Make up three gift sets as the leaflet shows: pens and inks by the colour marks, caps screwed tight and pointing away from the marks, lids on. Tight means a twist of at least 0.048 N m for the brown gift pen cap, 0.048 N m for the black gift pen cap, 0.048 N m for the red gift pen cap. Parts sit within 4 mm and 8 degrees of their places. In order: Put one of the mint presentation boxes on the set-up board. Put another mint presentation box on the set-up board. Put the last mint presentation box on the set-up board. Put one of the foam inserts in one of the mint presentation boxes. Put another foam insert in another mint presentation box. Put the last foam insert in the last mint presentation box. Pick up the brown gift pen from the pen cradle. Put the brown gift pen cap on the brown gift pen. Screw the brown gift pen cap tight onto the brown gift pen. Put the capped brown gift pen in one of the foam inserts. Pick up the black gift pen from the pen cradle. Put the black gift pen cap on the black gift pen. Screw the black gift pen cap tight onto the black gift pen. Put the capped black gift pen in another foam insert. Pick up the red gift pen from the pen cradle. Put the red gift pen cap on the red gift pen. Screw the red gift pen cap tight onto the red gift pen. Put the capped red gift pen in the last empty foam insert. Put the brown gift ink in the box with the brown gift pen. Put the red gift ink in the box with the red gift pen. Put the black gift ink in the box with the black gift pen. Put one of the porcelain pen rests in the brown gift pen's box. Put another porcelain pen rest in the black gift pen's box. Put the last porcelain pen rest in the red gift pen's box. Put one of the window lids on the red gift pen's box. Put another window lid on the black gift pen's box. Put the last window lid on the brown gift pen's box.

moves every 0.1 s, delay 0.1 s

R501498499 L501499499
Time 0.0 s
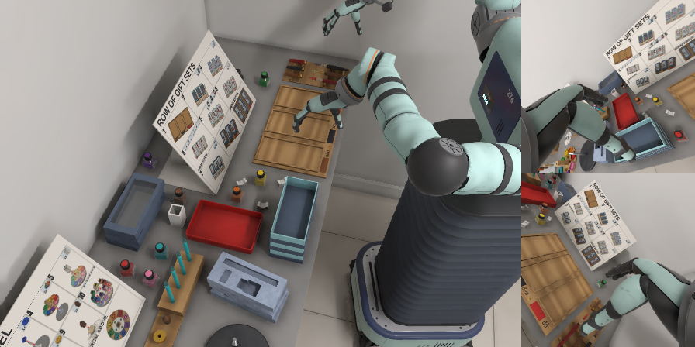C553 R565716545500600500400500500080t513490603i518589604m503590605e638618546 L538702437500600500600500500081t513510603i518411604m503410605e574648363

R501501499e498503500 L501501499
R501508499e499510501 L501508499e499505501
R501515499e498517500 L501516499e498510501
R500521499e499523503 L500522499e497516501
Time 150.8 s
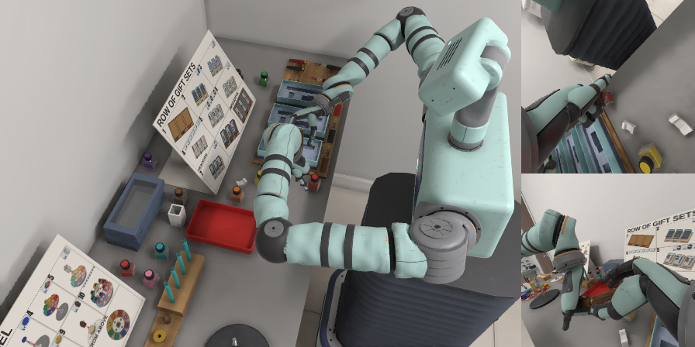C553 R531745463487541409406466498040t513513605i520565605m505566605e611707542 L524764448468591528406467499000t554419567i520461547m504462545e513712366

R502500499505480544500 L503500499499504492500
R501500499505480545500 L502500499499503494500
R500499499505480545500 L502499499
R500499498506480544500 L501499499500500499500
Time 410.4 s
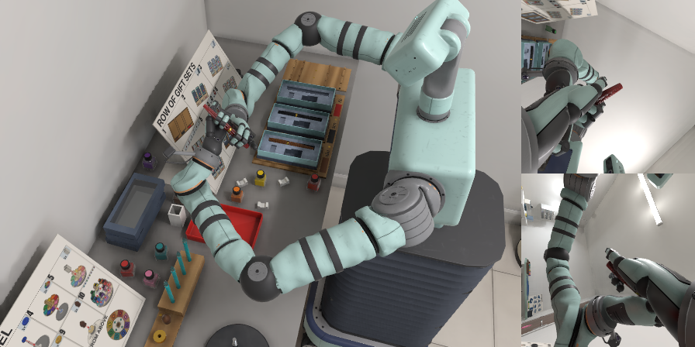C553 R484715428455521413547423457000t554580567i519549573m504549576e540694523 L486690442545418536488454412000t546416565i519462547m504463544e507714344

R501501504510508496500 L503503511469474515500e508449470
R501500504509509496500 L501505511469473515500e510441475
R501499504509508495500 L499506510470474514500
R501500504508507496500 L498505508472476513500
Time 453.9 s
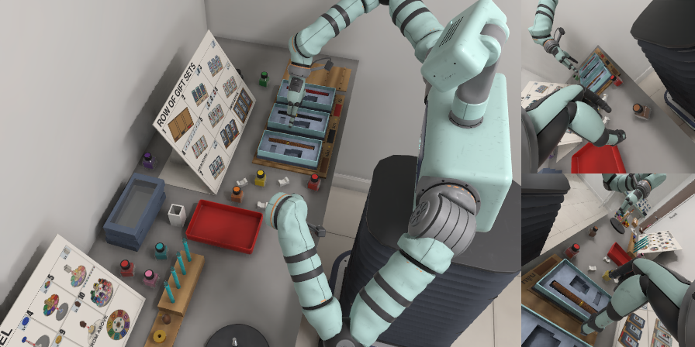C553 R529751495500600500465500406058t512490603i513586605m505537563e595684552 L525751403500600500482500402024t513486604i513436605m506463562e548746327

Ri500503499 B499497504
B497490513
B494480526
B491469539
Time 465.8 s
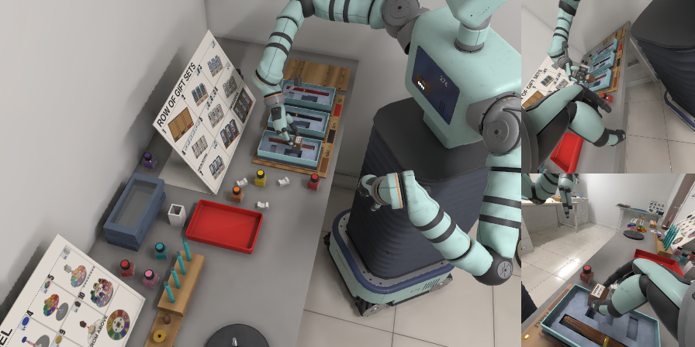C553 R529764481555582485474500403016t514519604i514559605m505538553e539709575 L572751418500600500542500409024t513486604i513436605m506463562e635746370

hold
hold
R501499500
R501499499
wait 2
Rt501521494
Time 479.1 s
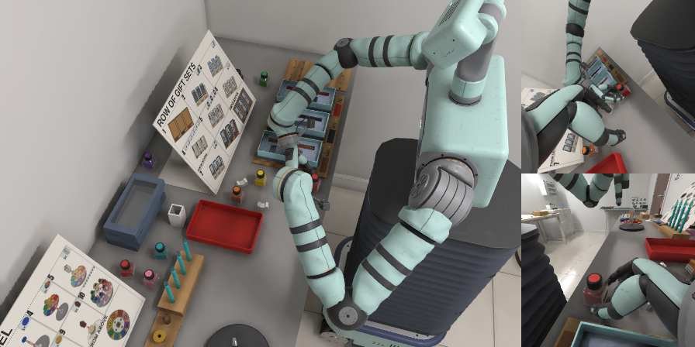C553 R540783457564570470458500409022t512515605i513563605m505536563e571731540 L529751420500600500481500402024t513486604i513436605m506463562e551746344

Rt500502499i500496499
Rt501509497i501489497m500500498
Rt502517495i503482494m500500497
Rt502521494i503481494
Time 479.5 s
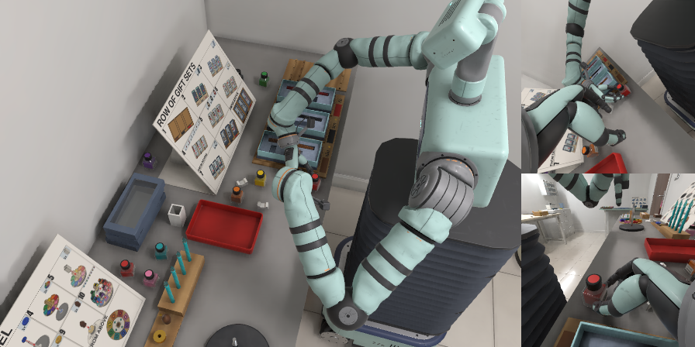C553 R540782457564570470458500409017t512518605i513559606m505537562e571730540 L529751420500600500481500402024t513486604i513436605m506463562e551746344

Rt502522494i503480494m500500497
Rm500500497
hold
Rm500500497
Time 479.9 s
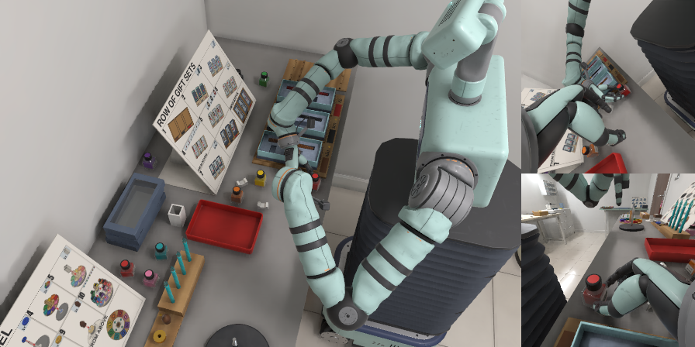C553 R540783457564570470458500409016t512519604i514559605m505537558e571731540 L529751420500600500481500402024t513486604i513436605m506463562e551746344

hold
R501498501
R501495501m500500498
R502491500500500501500
R502485501
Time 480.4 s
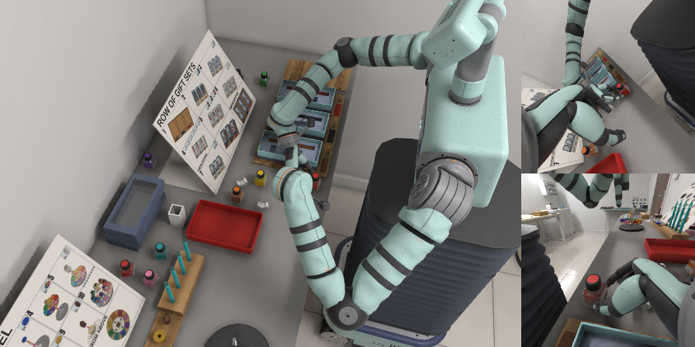C553 R540781458564571470458500409016t512519604i514559606m505537555e571730540 L528751420500600500481500402024t513486604i513436605m506463562e551746344

R501481503501502501500m500501498
R502478507502506503500
R503476511503511504500e509476524
R503476516504516506500
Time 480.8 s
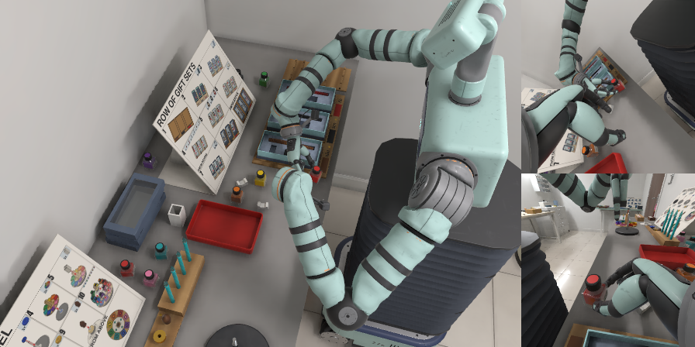C553 R540772460558574467449501414016t512519604i514559606m505538553e573722548 L528751420500600500481500402024t513486604i513436605m506463562e551746344

R503477519505519508500
R505479520506520508500
R505481520507520507500
R504484520508520506500
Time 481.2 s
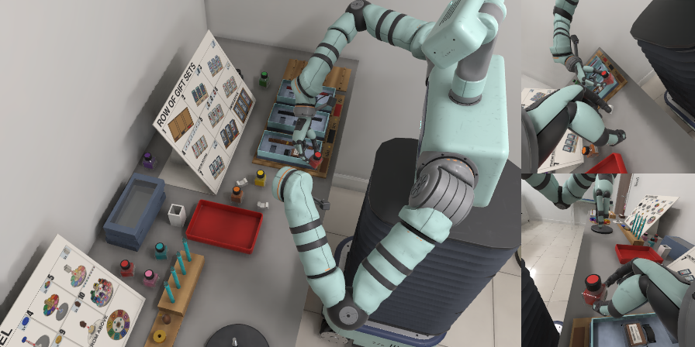C553 R541765468539583460428501430016t512519604i514559606m505538553e579710558 L529751420500600500481500402024t513486604i513436605m506463562e551746344

R504486520508519506500t504521493
R505486519509519506500
R504487518510520505500
R503489519510520505500
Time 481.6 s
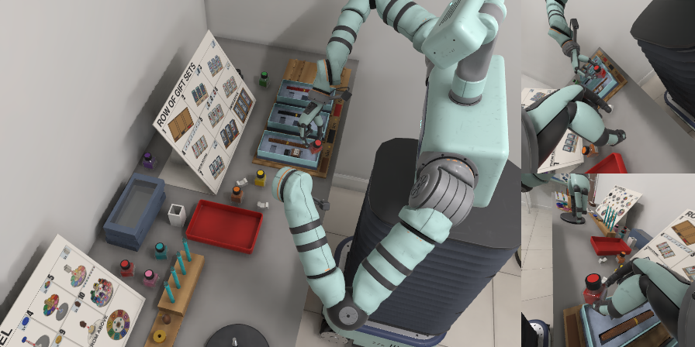C553 R542759476520591463411501455016t513520604i514559606m505538553e587695564 L529751420500600500481500402024t513486604i513436605m506463562e551746344

R502490519510520504500
R502490519510521503500
R502491519511521502500
R502492519512521501500
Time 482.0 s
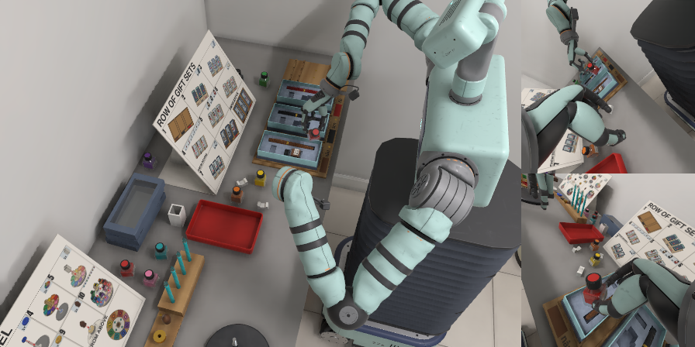C553 R542755485504596473401500485016t514520604i514559606m505538553e592694567 L529751420500600500481500402024t513486604i513436605m506463562e551746345

R502493518512520500500t501520494i502479493
R502494518512520499500
R502495519512521498500e484495490
R502495519512521498500e483495489
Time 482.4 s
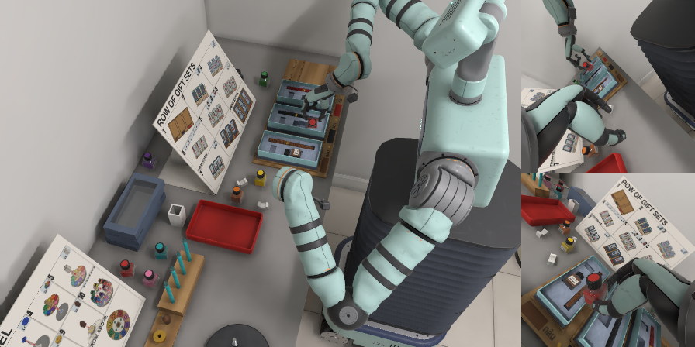C553 R543753494498599489401500516016t514520604i512559605m505538553e589690565 L529751420500600500481500402024t513486604i513436605m506463562e551746345

R501496518512520497500
R501497518511520495500
R501497519511521494500
R501497519511521494500
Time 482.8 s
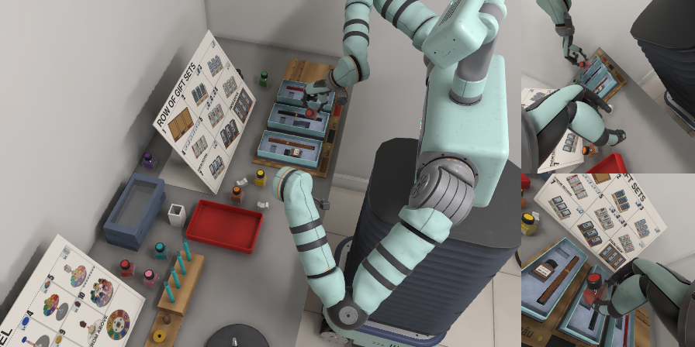C553 R543751503503600504411500545016t514520604i512559605m505538553e583687560 L529751420500600500481500402024t513486604i513436605m506463562e551746345

R501498519510520493500
R501499520510520492500
R501500520509521491500
R500501520508521491500t500520494
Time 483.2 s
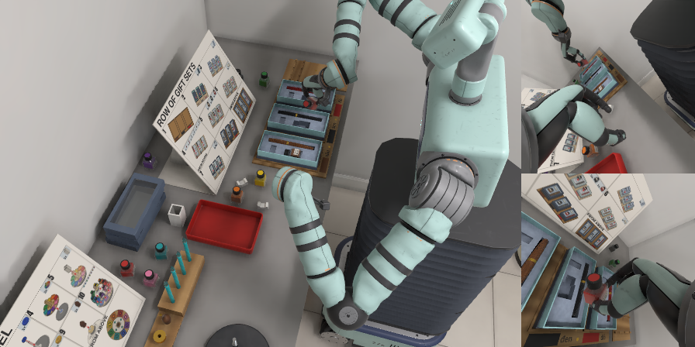C553 R544751512515598515429500570016t514520604i512559605m505538553e577679554 L529751420500600500481500402024t513486604i513436605m506463562e551746345

R500501520508521491500
R500502520507520490500
R500503520505520489500e491489484
R501503520505520489500e490487482
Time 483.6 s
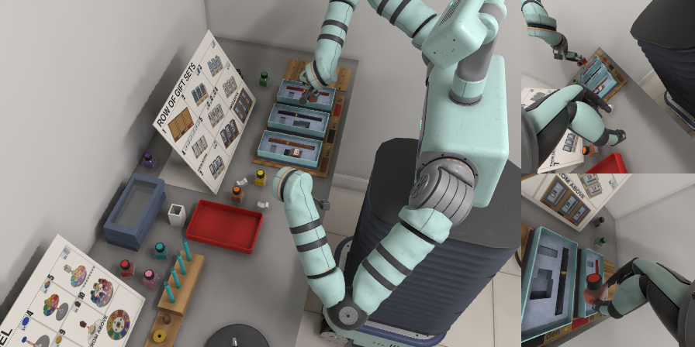C553 R544753522537591516458501591016t513520604i512559605m505538553e572673547 L529751420500600500481500402024t513486604i513436605m506463562e551746345

R500503520504520490500e491494486
R500505521503520490500
R500507522502520490500
R501510522502520489500
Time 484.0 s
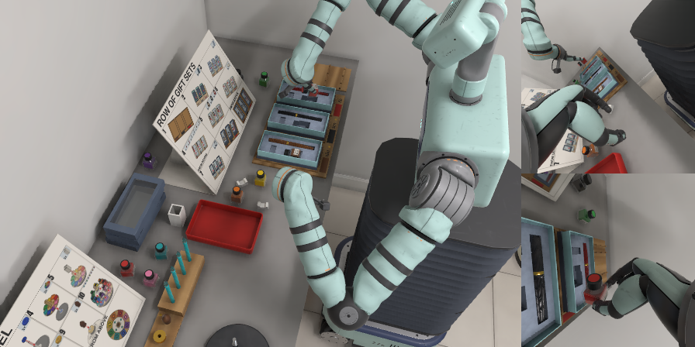C553 R544755531555583506488501599016t513520604i512559605m505538553e569673543 L529751420500600500481500402024t513486604i513436605m506463562e552746345

R501512522501520489500
R501514521500519490500
R501514519499517491500
R501511514499513494500
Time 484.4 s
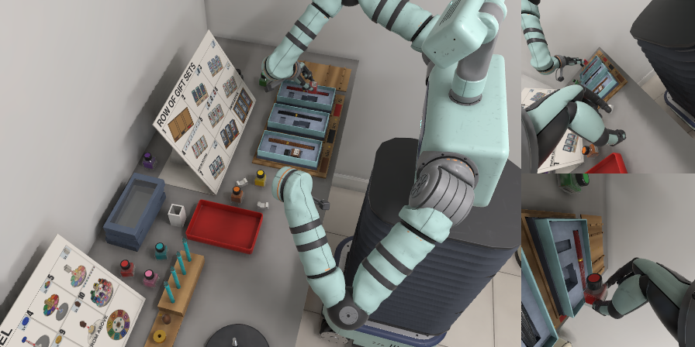C553 R545762540567573487518501598016t513520604i512559605m505538553e565680541 L528751420500600500481500402024t513486604i513436605m506463562e552746345

R502506509500508497500
R502502505
hold
R501499500500500500500t500520495i504478493
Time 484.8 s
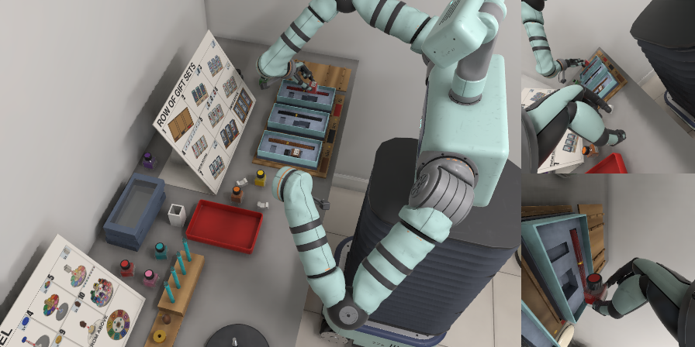C553 R545764542568571482525500597016t513520604i512559605m505538553e565683541 L529751420500600500481500402024t513486604i513436605m506463562e552746345

hold
hold
R502500500499500502500
R502503500498501504500
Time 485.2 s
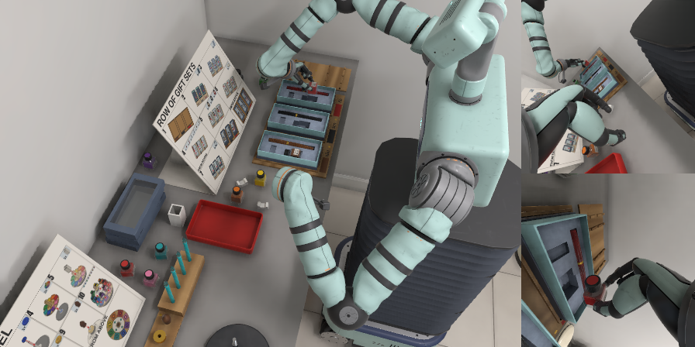C553 R545764542568571482525500597016t510519604i515558606m505538553e564683541 L528751420500600500481500402024t513486604i513436605m506463562e552746345

R503505500496501505500t504521494i501480493
R503505501496501506500
R503506501496500506500
R503506501496500506500e509506513
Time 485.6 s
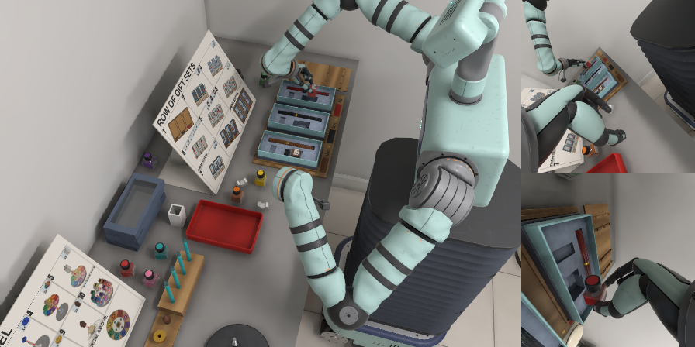C553 R546767542561576477526509596016t511519604i514558606m505538553e568684546 L529751420500600500481500402024t513486604i513436605m506463562e552746345

R502505500496501505500
R502504500497501503500
R502502500
R501502500500500501500
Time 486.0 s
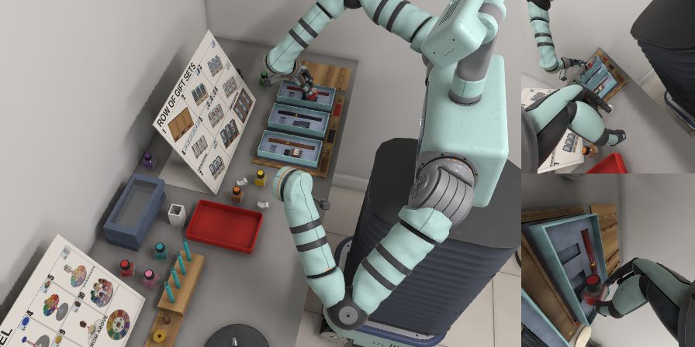C553 R546770542557578473526514595016t511519604i514558606m505538553e571685550 L529751420500600500481500402024t513486604i513436605m506463562e551746344

R501502500t504522494
R501501500
R501500500
R502500501
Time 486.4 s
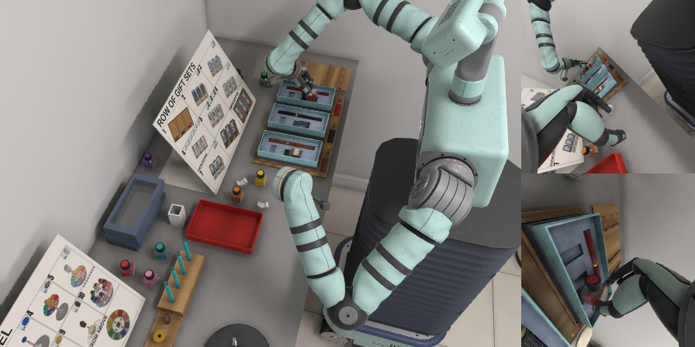C553 R546771542557578473526514596016t512519605i514558606m505538553e571686550 L529751420500600500481500402024t513486604i513436605m506463562e551746344

R503499501
R503499500
R502500500501500498500
R500501499502500497500
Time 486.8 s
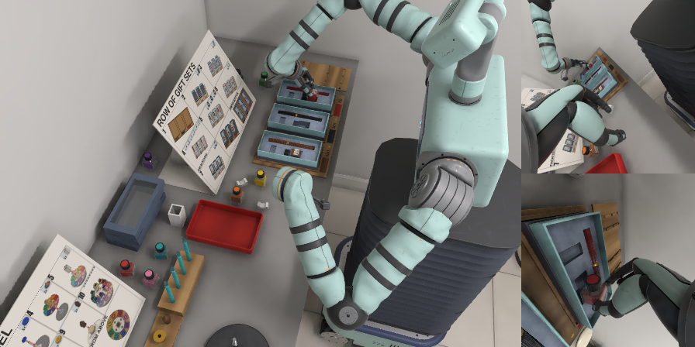C553 R547772542557578473526513596016t512519605i514558606m505538553e571686550 L529751420500600500481500402024t513486604i513436605m506463562e551746344

R499502498503500497500
R499503498504499496500t504522493
R499503498504499495500
R499503498504500495500
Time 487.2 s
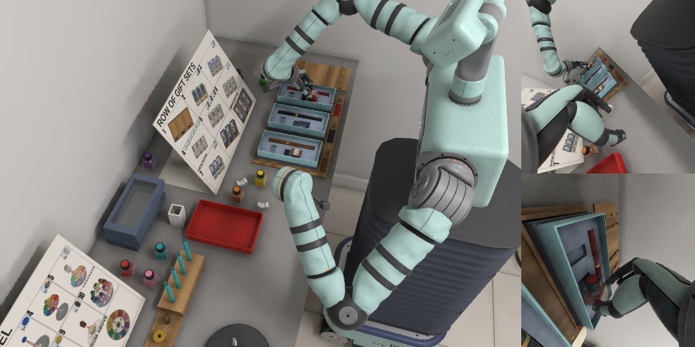C553 R546773542562575478526507596016t511519604i514559606m505538553e568688547 L529751420500600500481500402024t513486604i513436605m506463562e551746344

R500504498504500495500t506520494
R500504498504500496500
hold
R501502499501500499500t509518495
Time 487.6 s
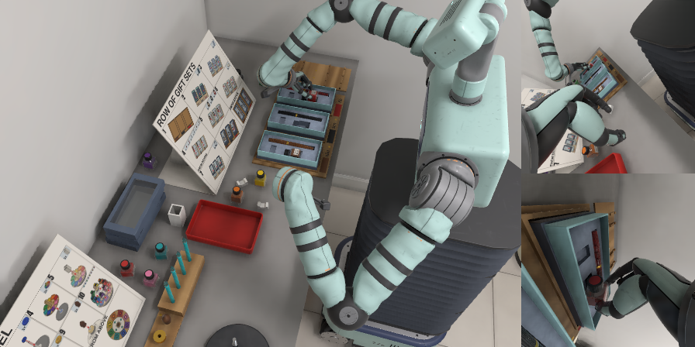C553 R545774542567572481527500596015t509521603i514561606m505538553e564691541 L529751420500600500481500402024t513486604i513436605m506463562e551746345

hold
R501501499
Rt511518495
R501499499
R501498499
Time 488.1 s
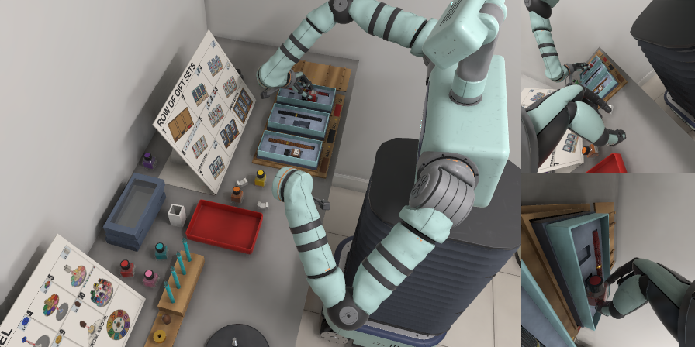C553 R545774542567572481527500596015t509521604i514561606m505538553e563691541 L529751420500600500481500402024t513486604i513436605m506463562e551746345

R501495500
R501492500
R501493500
R501494500
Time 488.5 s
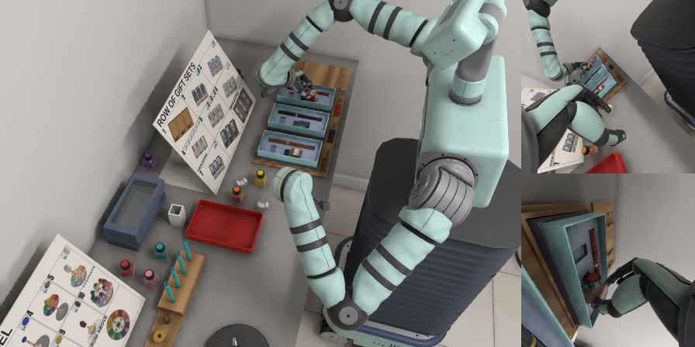C553 R545772541567572482527500596016t518520604i514559605m505538553e563689541 L528751420500600500481500402024t513486604i513436605m506463562e551746344

Rt499520494
hold
hold
hold
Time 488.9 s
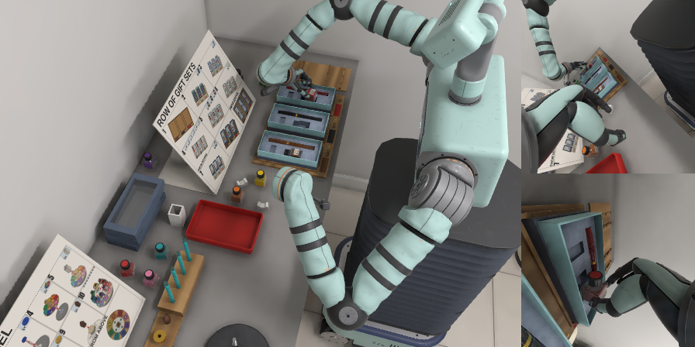C553 R545771541567572482527500596016t519520604i514559605m505538553e563689541 L529751420500600500481500402024t513486604i513436605m506463562e551746344

Rt498520494
hold
R502498500
hold
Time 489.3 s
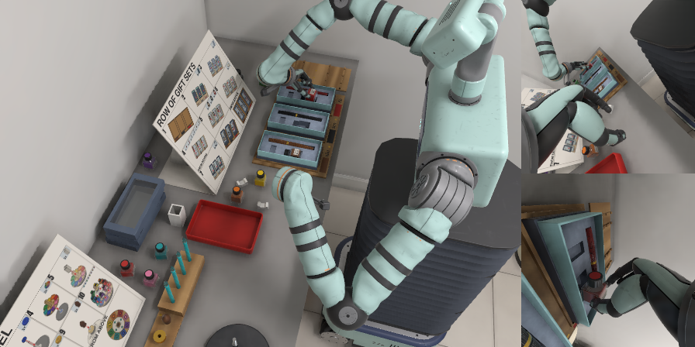C553 R545771541567572482527500596016t517520604i514559605m505538553e563689541 L528751420500600500481500402024t513486604i513436605m506463562e551746344

hold
Rt498520495
hold
hold
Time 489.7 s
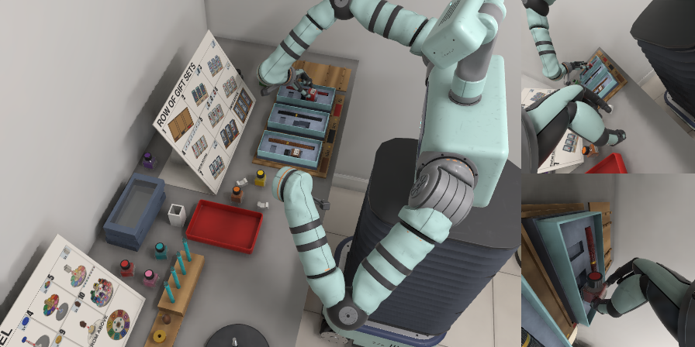C553 R545771541567572482527500596016t516520604i514559605m505538553e563688541 L529751420500600500481500402024t513486604i513436605m506463562e551746344

R502498500498499501500
R502497501497498503500
R502497501496497504500
R502497501494497504500
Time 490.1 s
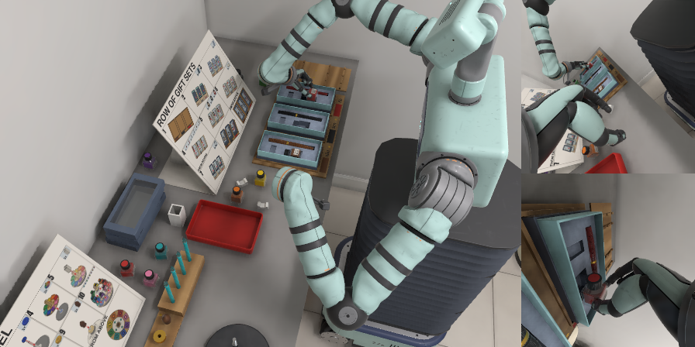C553 R545770542566573481525502597016t514519605i514559605m505538553e565688543 L528751420500600500481500402024t513486604i513436605m506463562e551746344

R502497502494497504500
R502497501495497504500
R502497501495497503500
R502497501496498503500
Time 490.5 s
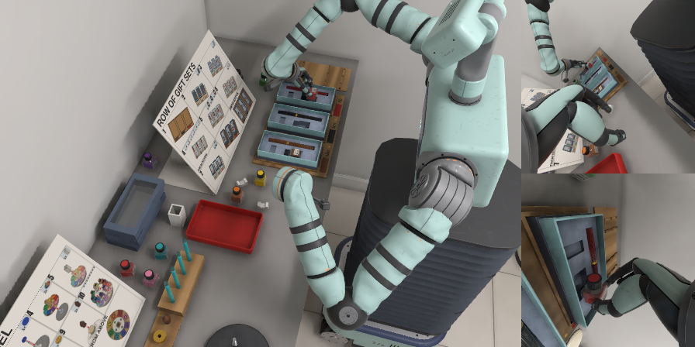C553 R546770542563575478520512597016t514519605i514559605m505538553e569686547 L529751420500600500481500402024t513486604i513436605m506463562e551746344

R502499500498499502500
R501501500
R501502500
R501502500
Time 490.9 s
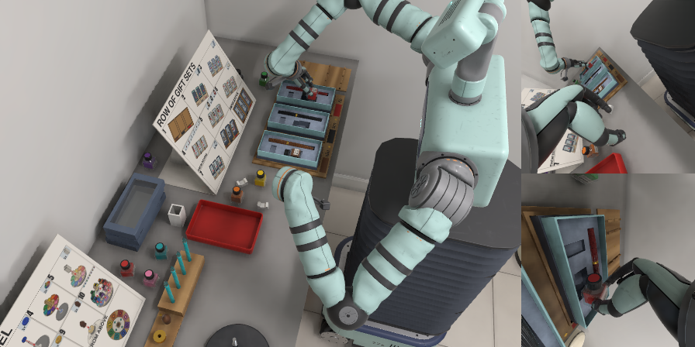C553 R546770542561576477518516597016t514519605i514559605m505538553e571686550 L529751420500600500481500402024t513486604i513436605m506463562e551746344

hold
R502500501
R503499502
R503499502
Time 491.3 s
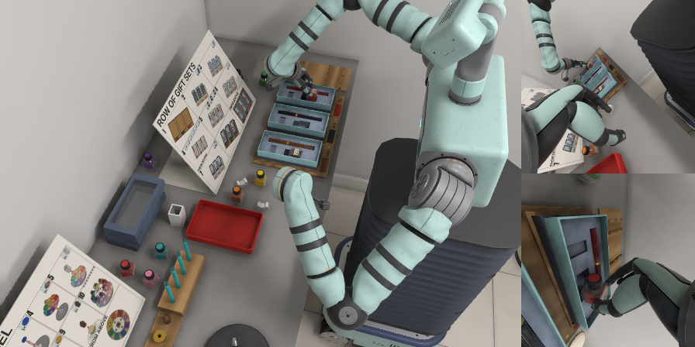C553 R546771542561576477518516597016t514519605i514559605m505538553e570687550 L529751420500600500481500402024t513486604i513436605m506463562e551746344

hold
R502500500501500499500
R501501500501500498500
R500502499502499497500
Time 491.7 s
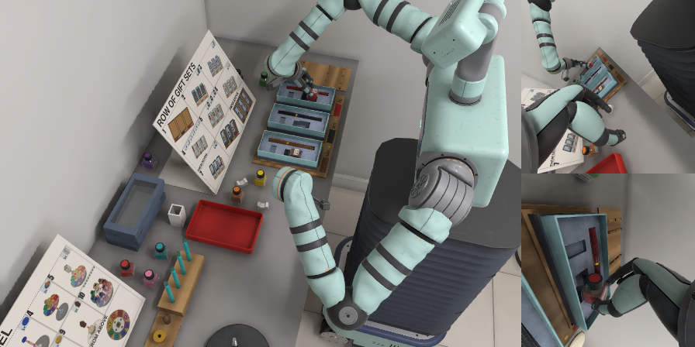C553 R547771543561575477518515597016t514519605i514559605m505538553e571687550 L529751420500600500481500402024t513486604i513436605m506463562e551746344

R500503499503499496500
R500503498503500495500
R499502498504500495500
R499502498504499495500
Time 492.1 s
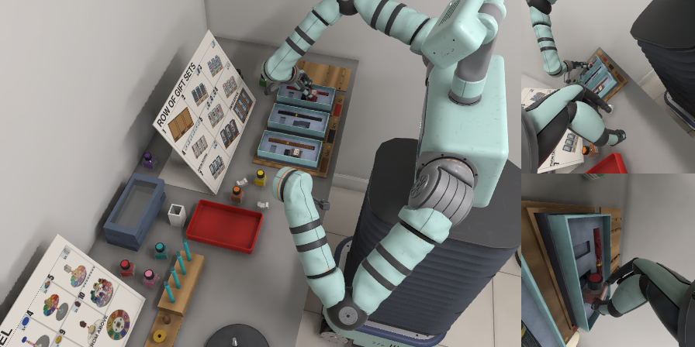C553 R546773542567572480518510598016t514519605i514559605m505538553e566690545 L528751420500600500481500402024t513486604i513436605m506463562e551746344

R499502498504499495500
R500502498503500495500
R501501498
hold
